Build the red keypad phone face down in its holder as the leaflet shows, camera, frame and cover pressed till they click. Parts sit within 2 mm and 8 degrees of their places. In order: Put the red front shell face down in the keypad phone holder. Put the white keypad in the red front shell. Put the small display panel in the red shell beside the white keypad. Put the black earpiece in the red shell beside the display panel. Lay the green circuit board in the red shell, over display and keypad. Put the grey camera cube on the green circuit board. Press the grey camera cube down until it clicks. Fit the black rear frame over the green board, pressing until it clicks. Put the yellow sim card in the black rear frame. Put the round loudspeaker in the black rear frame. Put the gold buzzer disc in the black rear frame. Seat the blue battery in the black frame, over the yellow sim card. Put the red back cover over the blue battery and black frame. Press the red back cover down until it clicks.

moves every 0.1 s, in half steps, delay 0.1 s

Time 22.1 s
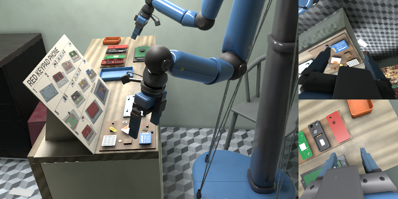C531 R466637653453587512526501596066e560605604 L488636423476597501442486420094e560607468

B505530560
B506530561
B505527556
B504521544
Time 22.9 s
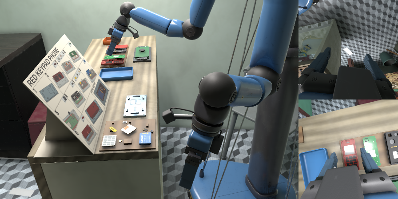C531 R439636596451587501502499600066e540605572 L516637379477597496463487408094e576607441

hold
hold
hold
hold
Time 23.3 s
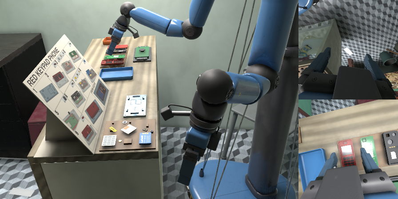C531 R439636598451587501502500600066e541605573 L515636380477597495463487408094e576607442

hold
hold
hold
R500498500 L500498500
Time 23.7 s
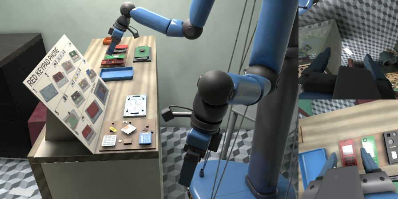C531 R439636598451587501502500600066e541605573 L516636380477597495463487408094e576607441

R501486498e500488500 L501488498e500488500
R501468498e500470500 L501470498e500470500
R500456500e500458500 L500456500e500458500
R502452501e498456499 L502452501e498456499
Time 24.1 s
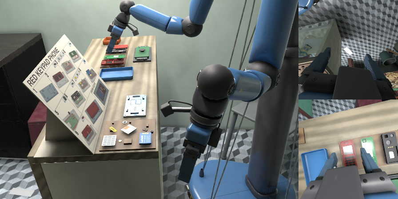C531 R438631597451587501502500600066e541602573 L516632380477597496463487408094e576604441

R501454502e500458500 L501452502e499458498
R499462502e500460500 L499460502e500460500
R500476500e502466499 L500476500e501466502
hold
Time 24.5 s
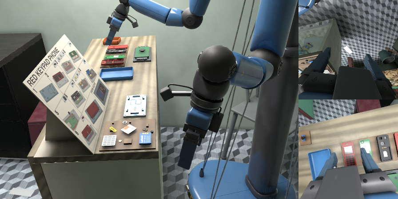C531 R439622598451587501502500600066e540593573 L516622380477597495463487408094e576594441

hold
L500500500
hold
hold
R499512498
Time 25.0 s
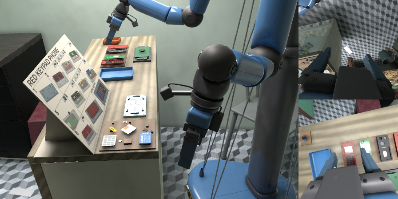C531 R439622597451587501502500600066e541591573 L516622380477597496463487408094e576592441

R497526495
R499542496
R499550496
R501550498500498500500
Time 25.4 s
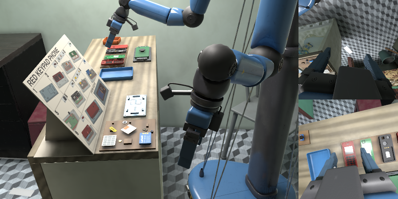C531 R438627597451587501502500600066e542591572 L516622380477597496463487408094e576592441

R500544500
R500532500
R501522498
hold
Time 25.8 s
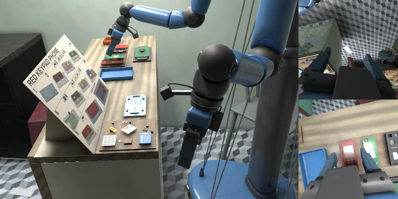C531 R438637597452587501501500600066e543591572 L516622380477597495463487408094e576592441

hold
hold
R502500501
R502502501
